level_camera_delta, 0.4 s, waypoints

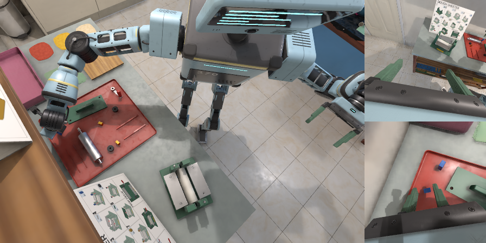R -524 876 325, -46 88 15, 31 0 95, 38. L 565 595 242, -58 62 -52, -68 -1 74, 110. Base. Camera 947, 8 91 40, 100 -9 0

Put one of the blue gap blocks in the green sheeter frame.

R505528500 L500500500
